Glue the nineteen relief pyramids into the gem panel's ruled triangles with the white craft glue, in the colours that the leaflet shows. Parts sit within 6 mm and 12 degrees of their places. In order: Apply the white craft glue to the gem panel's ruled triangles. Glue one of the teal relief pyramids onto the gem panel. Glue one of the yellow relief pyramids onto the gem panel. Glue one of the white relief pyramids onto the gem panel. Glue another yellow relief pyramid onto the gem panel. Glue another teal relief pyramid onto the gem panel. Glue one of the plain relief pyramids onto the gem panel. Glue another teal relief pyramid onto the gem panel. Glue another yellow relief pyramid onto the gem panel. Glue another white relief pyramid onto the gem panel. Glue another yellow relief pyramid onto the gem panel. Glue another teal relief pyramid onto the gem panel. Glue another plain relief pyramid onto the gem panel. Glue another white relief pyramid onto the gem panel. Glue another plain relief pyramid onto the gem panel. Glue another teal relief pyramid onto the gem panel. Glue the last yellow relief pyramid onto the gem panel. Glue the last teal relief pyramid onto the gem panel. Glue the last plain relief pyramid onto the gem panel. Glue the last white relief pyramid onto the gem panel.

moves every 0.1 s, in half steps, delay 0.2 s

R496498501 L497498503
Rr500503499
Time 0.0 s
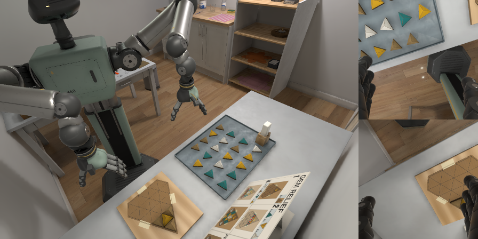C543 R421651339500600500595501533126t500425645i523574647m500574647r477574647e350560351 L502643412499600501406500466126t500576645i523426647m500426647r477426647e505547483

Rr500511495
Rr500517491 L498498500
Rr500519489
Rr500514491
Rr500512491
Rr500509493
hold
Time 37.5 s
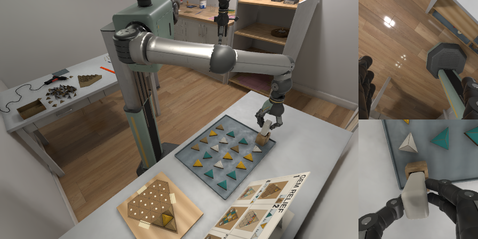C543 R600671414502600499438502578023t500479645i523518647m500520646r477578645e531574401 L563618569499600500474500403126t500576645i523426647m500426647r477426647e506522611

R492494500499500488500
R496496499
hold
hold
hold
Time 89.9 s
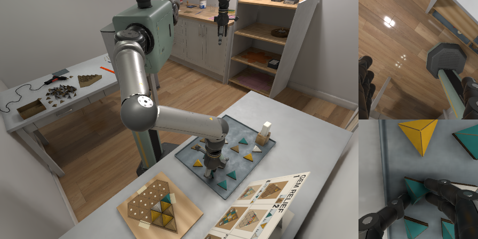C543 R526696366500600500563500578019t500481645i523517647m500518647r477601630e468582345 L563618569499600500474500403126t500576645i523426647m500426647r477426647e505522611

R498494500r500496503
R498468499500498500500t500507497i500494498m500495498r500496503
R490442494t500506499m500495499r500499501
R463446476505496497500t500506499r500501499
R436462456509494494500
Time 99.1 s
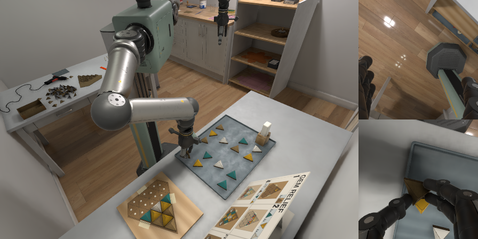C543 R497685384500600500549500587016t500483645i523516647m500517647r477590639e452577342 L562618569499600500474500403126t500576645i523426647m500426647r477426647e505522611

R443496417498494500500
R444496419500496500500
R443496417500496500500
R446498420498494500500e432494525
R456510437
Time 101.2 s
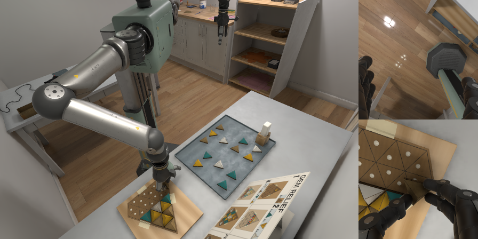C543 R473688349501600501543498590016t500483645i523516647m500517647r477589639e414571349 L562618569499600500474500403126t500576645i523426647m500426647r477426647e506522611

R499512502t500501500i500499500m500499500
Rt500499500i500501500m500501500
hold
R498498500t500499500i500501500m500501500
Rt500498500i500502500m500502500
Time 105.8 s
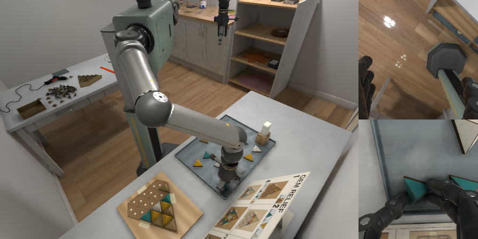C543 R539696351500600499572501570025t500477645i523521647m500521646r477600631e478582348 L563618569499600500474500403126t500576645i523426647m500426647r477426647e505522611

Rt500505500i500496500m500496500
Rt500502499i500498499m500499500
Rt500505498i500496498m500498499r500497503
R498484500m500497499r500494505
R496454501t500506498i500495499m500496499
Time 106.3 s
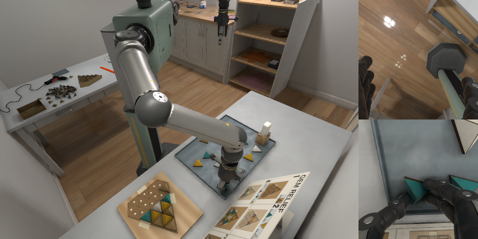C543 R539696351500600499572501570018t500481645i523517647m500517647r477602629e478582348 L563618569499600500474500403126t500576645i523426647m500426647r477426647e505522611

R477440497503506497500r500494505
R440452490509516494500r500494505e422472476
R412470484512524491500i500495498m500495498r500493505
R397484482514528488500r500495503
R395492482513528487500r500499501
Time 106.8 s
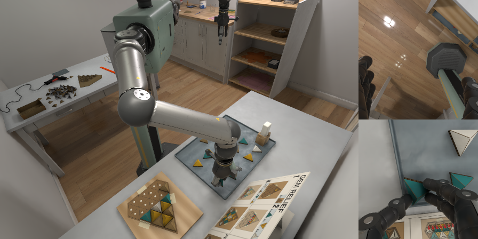C543 R530686350503600503577496564017t500483645i523516647m500517647r477594636e468577344 L563618569499600500474500403126t500576645i523426647m500426647r477426647e505522611

R395494482511528485500r500498501
R395494482511528485500
R395494482511528485500r500499500
R393494483510528483500r500498501e374484539
R391494485508528484500r500496502e376486548
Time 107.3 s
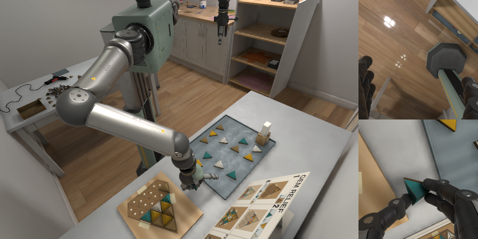C543 R502684345518598511589479540016t500482645i523516647m500517646r477589640e431573344 L562618568499600500474500403126t500576645i523426647m500426647r477426647e506522611

R395494484508528484500e388488556
R395494484506528484500
R406504486505526485500
R428516491503520487500
R457520494502512491500r500498501
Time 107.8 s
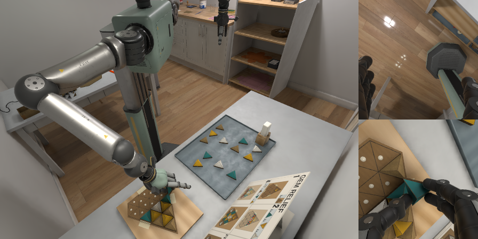C543 R474683341536593510592463514016t500482645i523516647m500517646r477585641e399568357 L562618569499600500474500403126t500576645i523426647m500426647r477426647e506522611

R483510496
R496502499
hold
hold
hold
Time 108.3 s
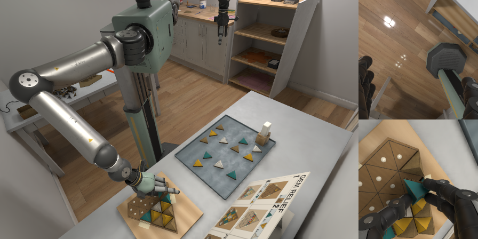C543 R467686339541591509591458506016t500482645i523516647m500517646r477584642e391567363 L563618569499600500474500403126t500576645i523426647m500426647r477426647e506522611

hold
R497498503
hold
R499498502
hold
hold
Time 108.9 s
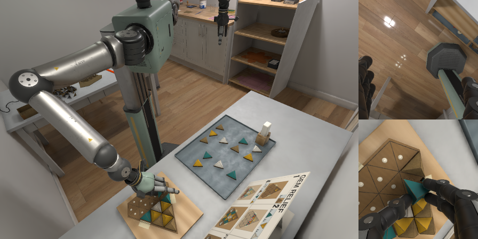C543 R466686339541591509591458506016t500482645i523516647m500517646r477583642e391567363 L562618569499600500474500403126t500576645i523426647m500426647r477426647e506522611

R497518503501504498500
R495534505501506498500
R497532503501504498500e505520495 Le502500500
R497522503t500503499i500496499m500496499
R499512502t500501500i500499500m500499500
Rt500499500i500501500m500501500
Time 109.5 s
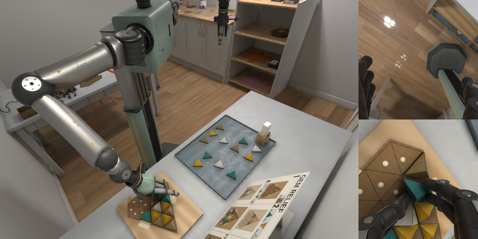C543 R466691340543590509590457503016t500482645i523516647m500517646r477583642e392570362 L562618569499600500474500403126t500576645i523426647m500426647r477426647e506522611

hold
Rt500499500i500501500m500501500
Rt500499500i500501500m500502500
Rt500498500i500503500m500503500
Rt500498500m500502500r500503498
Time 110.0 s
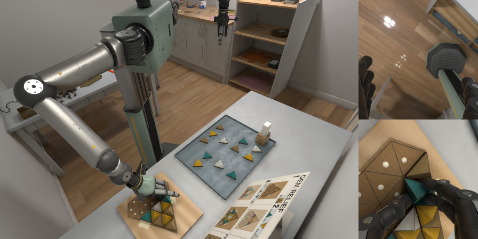C543 R466693340543590509590457503019t500481645i523517647m500518646r477583642e393571362 L562618569499600500474500403126t500576645i523426647m500426647r477426647e506522611

Rt500498500r500511494
R498494500r500512492
R500466502t500498500i500502500m500501500r500512492
R510440506r500509493
R542452521498492507500r500507494
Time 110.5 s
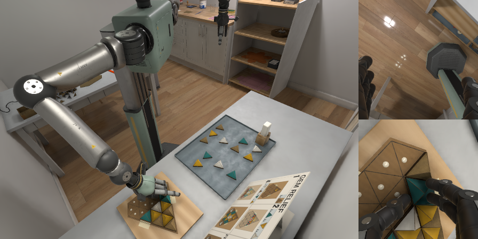C543 R466693340543590509590457503023t500479645i523520647m500520647r477592637e393571362 L562618569499600500474500403126t500576645i523426647m500426647r477426647e506522611

R581478536497482511500r500504496
R607494544497478513500
R609502544497478513500r500502498
R608504546497478511500
R603502545495478512500
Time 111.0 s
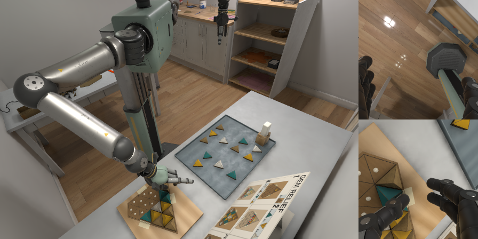C543 R481684346536593511592463513025t500478645i523521647m500521647r477601630e400569356 L562618569499600500474500403126t500576645i523426647m500426647r477426647e506522611

R604500547493478512500
R604500547493478512500
R604500547495478512500
R605502545492478510500e643508488
R603502545492480510500e646504502
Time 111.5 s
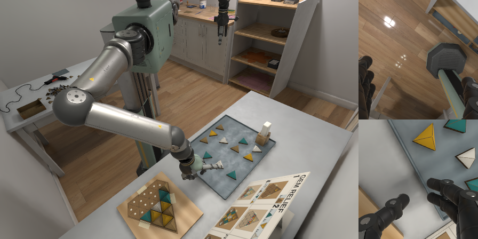C543 R510685358522597512591475534025t500478645i523521647m500521647r477602629e432574343 L562618569499600500474500403126t500576645i523426647m500426647r477426647e506522611

R603500543492480510500
R602502548492478510500
R602502548490478511500
R604502547490478509500
R604502547490478509500
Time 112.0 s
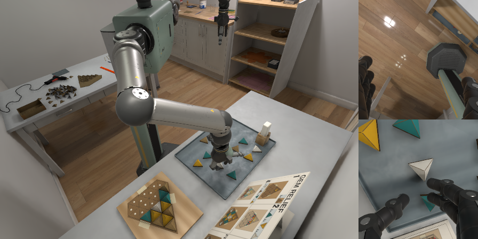C543 R539686370510599509584486553025t500478645i523521647m500521647r477602629e471576345 L563618569499600500474500403126t500576645i523426647m500426647r477426647e505522611

R601504546491482506500e621504576
R601506546493484504500e615506585
R590508540493488504500
R570508533495492503500
R539504517
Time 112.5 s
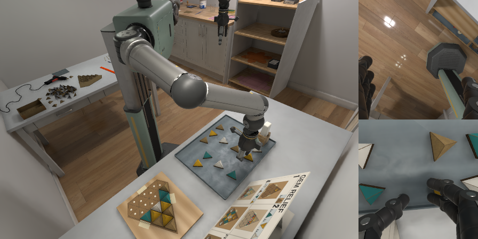C543 R568687382502600502573497568025t500478645i523521647m500521647r477602629e505578363 L563618569499600500474500403126t500576645i523426647m500426647r477426647e505522611

hold
hold
hold
hold
hold
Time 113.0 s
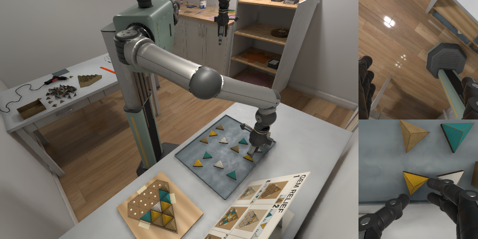C543 R578689386500600500570500571025t500478645i523521647m500521647r477602629e515580373 L563618569499600500474500403126t500576645i523426647m500426647r477426647e505522611

hold
R498500499
R497500497
hold
hold
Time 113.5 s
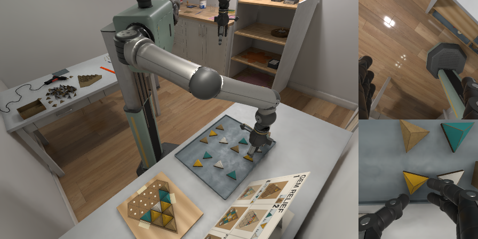C543 R578689386500600500570500571025t500478645i523521647m500521647r477602629e515580373 L563618569499600500474500403126t500576645i523426647m500426647r477426647e505522611

hold
R494510501491502496500
R490522502480504494500
R488532503481504496500
R493532504487502497500
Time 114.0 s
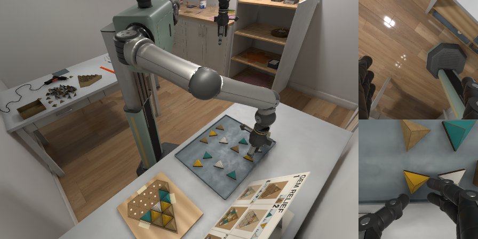C543 R578690386501600497571501570025t500478645i523521647m500521647r477602629e514580373 L563618569499600500474500403126t500576645i523426647m500426647r477426647e505522611

R496520501493502498500
hold
hold
Rt500502500i500497500m500498500
Rt500505500i500494500m500495500
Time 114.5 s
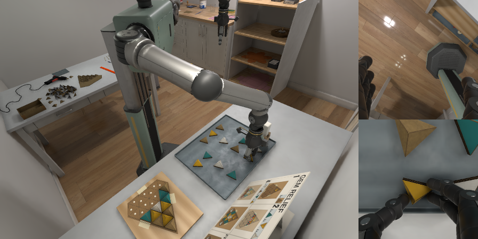C543 R577696386503599486573507568025t500478645i523521647m500521647r477602629e516584376 L563618569499600500474500403126t500576645i523426647m500426647r477426647e505522611

hold
Rt500505500i500495499m500495500
Rt500502499i500498499m500499499r500500501
R498500499t500505498i500496498m500497498r500498502
R498496499r500495504
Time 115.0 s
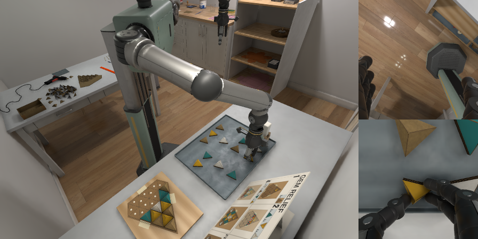C543 R577696386503599486573507568019t500481645i523517647m500517647r477602629e516584376 L563618569499600500474500403126t500576645i523426647m500426647r477426647e505522611

R496468499t500506498i500496499m500495499r500494505
R488442495502498500500r500494505
R456444480505496497500t500506498i500496499m500494499r500494505e460460446
R424464467509492496500t500507498i500495499m500493498r500494505
R403482455511490495500r500493505
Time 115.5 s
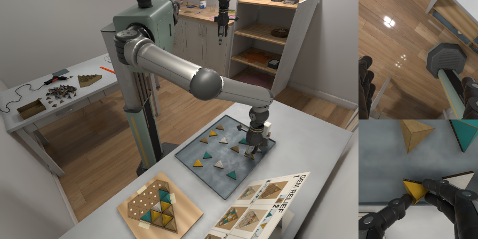C543 R576690386504599487572506569016t500483644i523515646m500517646r477597633e514580373 L563618569499600500474500403126t500576645i523426647m500426647r477426647e505522611

R398492452513490495500t500508497i500494498m500492497r500493504
R399496454513490495500
R399496454513490495500r500494503
R397496455514490497500m500491497r500493504e384492452
R397496457514490497500e382490463
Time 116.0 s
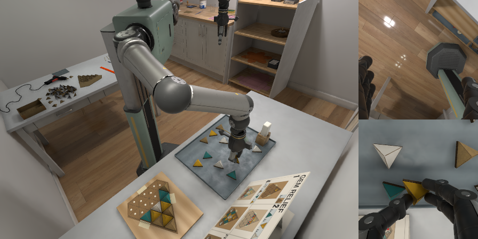C543 R552685376509600497566496575015t500484644i523514647m500517647r477587640e488574351 L562618569499600500474500403126t500576645i523426647m500426647r477426647e505523611

R399496456513490495500t500506498m500492497r500494503
R399496454511490495500t500507498m500491497
R399498454514490497500r500497501
R401498456514490497500t500506498i500495498m500492497
R399496456514490497500t500507498i500494498m500491497
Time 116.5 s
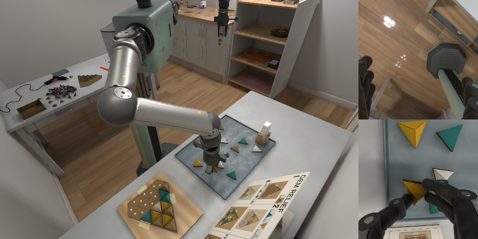C543 R525684364513599510558484580015t500484644i523514647m500517647r477579644e454573342 L562618569499600500474500403126t500576645i523426647m500426647r477426647e505522611

R401496456512490497500
R397496455512490499500
R399496456514490499500
R401496456514490497500e435506520
R399498454512490497500
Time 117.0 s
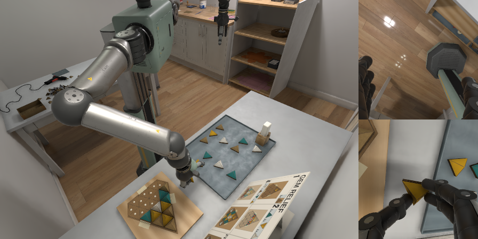C543 R497683352514596524550472582015t500483645i523514647m500516647r477578645e425573345 L562618569499600500474500403126t500576645i523426647m500426647r477426647e506522611

R401498456512490499500
R404500459512490499500
R422510467510492500500
R443520477508494500500
R471516489t500506498i500496499m500493498
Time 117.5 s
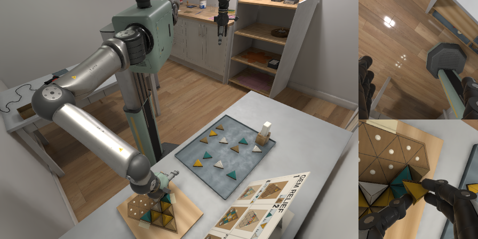C543 R470683341514592537541461582015t500483645i523514647m500516647r477578645e411573350 L562618569499600500474500403126t500576645i523426647m500426647r477426647e506522611

Rt500505498i500497499
Rr500501500
hold
hold
hold
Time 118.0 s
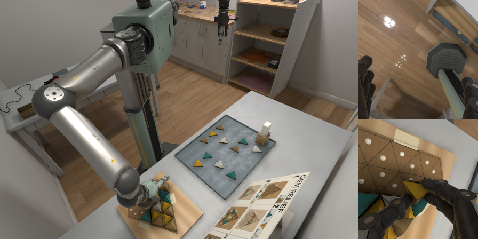C543 R463686337513590541539458582016t500483645i523514647m500516647r477578645e412572349 L563618568499600500474500403126t500576645i523426647m500426647r477426647e506522611

hold
R501498504
hold
R499498502
hold
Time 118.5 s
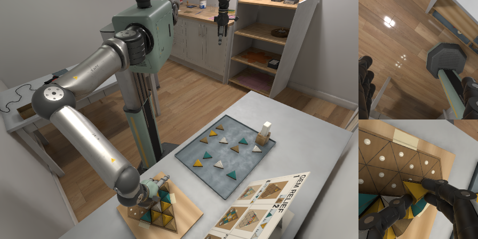C543 R463686338513591541539458582016t500483645i523514647m500516647r477579645e412572350 L563618568499600500474500403126t500576645i523426647m500426647r477426647e506522611

hold
R494506501500508498500
R492514502500516498500
R492520502498518499500
R494522501497516497500e485510506
R496518501e493510504
R498514500t500504499i500498499m500495498
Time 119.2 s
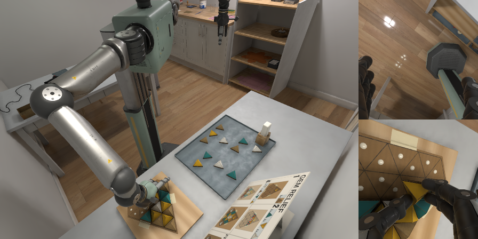C543 R462689338517591539546458578016t500483645i523514647m500516647r477579645e410573351 L562618568499600500474500403126t500576645i523426647m500426647r477426647e506522611

R498510500t500501500i500499500m500498500
R499504502t500499500i500501500m500501500
Re505492495
Rt500499500i500501500m500501500
Rt500498500i500501500m500501500
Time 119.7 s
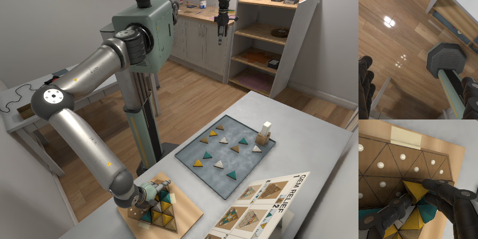C543 R462693338520591537549458576017t500483645i523515647m500517647r477579645e410574351 L563618568499600500474500403126t500576645i523426647m500426647r477426647e506522611

Rt500496500i500504500m500504500
hold
Rt500498500i500504500m500502500r500509495
R498492500r500514492
R499468502t500499500i500502499m500500499r500517489
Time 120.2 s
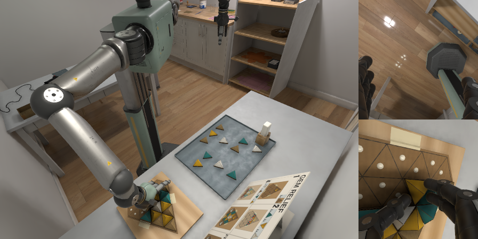C543 R462693338520591537549458577023t500480645i523518647m500520647r477579645e411573350 L562618569499600500474500403126t500576645i523426647m500426647r477426647e506522611

R505446505r500513491
R534452521495500503500i500501500r500511492
R567474539489500507500t500499500r500508494
R588490549487500507500
R595500551485498508500
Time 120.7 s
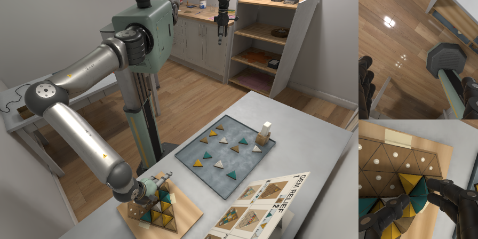C543 R465685339519591536549460577025t500478645i523520646m500521646r477598633e407571352 L562618568499600500474500403126t500576645i523426647m500426647r477426647e506522611

R593504552485498508500
R590502550485498508500
R591502552485498508500
R589502553485500506500
R593504552485500506500
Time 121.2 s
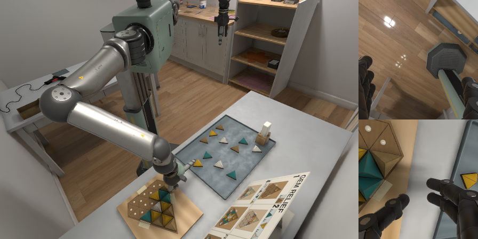C543 R490684352511597523551474582025t500478645i523521647m500521646r477602629e421573346 L563618568499600500474500403126t500576645i523426647m500426647r477426647e506522611

R590504550485498508500
R591504552485498508500e633504497
R591504552485498506500e633498507
R592504550487498505500
R585506547489500505500
